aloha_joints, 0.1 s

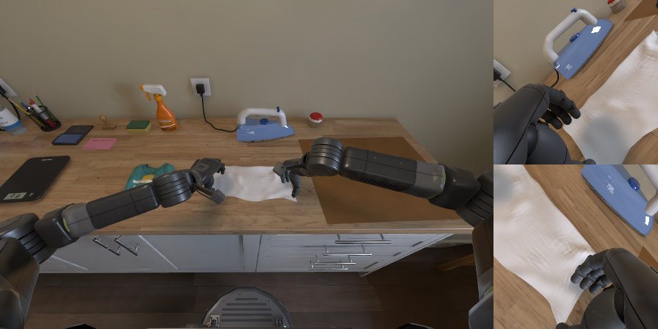R joints 71 48 -84 117 51 -72 58, 428 -144 973, -15 -3 -99, 96 25 -15, 54, tips 15 12 124, 21 81 125, 4 82 125, -12 82 122, -27 82 109. L joints 47 46 -69 123 16 -63 58, 453 102 976, 27 -9 -96, -90 33 -28, 55, tips 15 -12 124, 21 -82 125, 4 -82 125, -12 -82 122, -28 -84 109. Torso joints 389. Base. Head 0 48. Camera 71 0 1480, 67 0 -74, 0 -100 0
[0.825, 0.804, -1.198, 2.154, 0.279, -1.107, 1.019, 0.57, 0.015, -0.012, 0.124, 0.021, -0.082, 0.125, 0.004, -0.082, 0.125, -0.012, -0.082, 0.122, -0.028, -0.084, 0.109, 1.233, 0.833, -1.460, 2.042, 0.896, -1.265, 1.013, 0.56, 0.015, 0.012, 0.124, 0.021, 0.081, 0.125, 0.004, 0.082, 0.125, -0.012, 0.082, 0.122, -0.027, 0.082, 0.109, 0.389, 0.000, 0.000, 0.000, -0.001, 0.836]

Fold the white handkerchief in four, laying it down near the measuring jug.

[0.897, 0.831, -1.240, 2.124, 0.428, -1.014, 0.897, 0.58, 0.015, -0.011, 0.124, 0.021, -0.082, 0.125, 0.004, -0.082, 0.125, -0.012, -0.082, 0.122, -0.027, -0.085, 0.109, 1.244, 0.814, -1.456, 1.956, 0.952, -1.163, 0.835, 0.57, 0.015, 0.012, 0.124, 0.021, 0.082, 0.125, 0.004, 0.082, 0.125, -0.012, 0.083, 0.122, -0.027, 0.084, 0.109, 0.391, 0.000, 0.000, 0.000, -0.004, 0.834]
